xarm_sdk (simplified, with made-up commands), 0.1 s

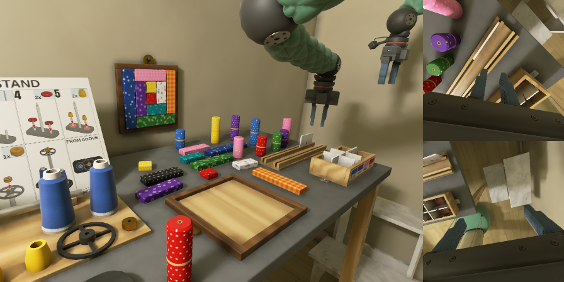R 545 -456 288, 0 0 -100, 0 -100 0, 110. L 670 -214 126, 0 0 -100, -90 -44 0, 24. Base. Camera 232 692 317, 72 -63 -29, -65 -76 5
right.set_servo_cartesian([545.4, -456.4, 287.5, -179.8, 0.1, 0.0])
right.set_gripper_position(850)
left.set_servo_cartesian([669.7, -213.9, 125.6, 179.8, 0.0, -64.2])
left.set_gripper_position(188)
base.move(0.0, 0.0, 0.0)

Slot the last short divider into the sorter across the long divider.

right.set_servo_cartesian([545.4, -456.1, 287.6, -179.9, 0.0, -0.1])
left.set_servo_cartesian([688.5, -231.7, 122.9, 179.8, 0.1, -73.7])
base.move(0.2, 0.1, 0.0)
